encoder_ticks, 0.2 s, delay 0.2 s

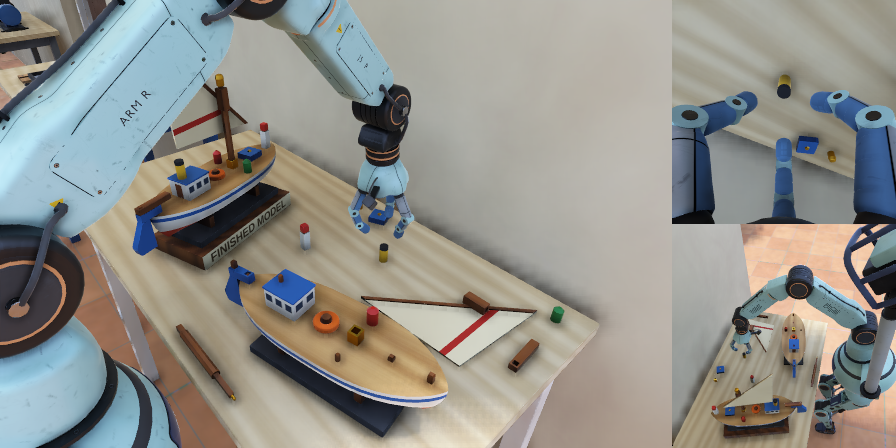R joints -7 40 89 -1 37 -83, 565 70 95, 11 2 -99, -1 100 1, 57, tips 0 -37 146, 31 18 146, -32 18 146. Torso joints 278. Base. Camera 7 -449 614, 53 63 -57, 76 -65 -1
1971,2499,3062,2034,2474,1106,57,0,-37,146,31,18,146,-32,18,146,278,0,0,2048

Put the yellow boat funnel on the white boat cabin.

1970,2571,2972,2031,2564,1114,57,0,-37,147,32,19,147,-32,18,146,278,0,0,2048
